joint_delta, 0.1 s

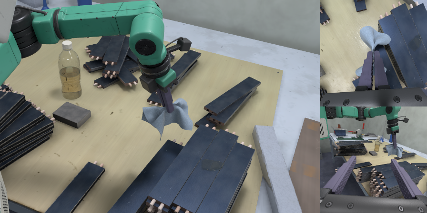R joints 35 60 -45 89 -27 79 -98, 411 -103 292, -16 98 -7, 99 17 4, 80. L joints 91 67 -80 96 -103 86 45, 508 282 233, 34 10 -93, 30 -95 0, 3. Torso joints 777. Camera 183 -310 755, 36 70 -61, 91 -40 8

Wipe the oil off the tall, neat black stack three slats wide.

L493426505486498493492502
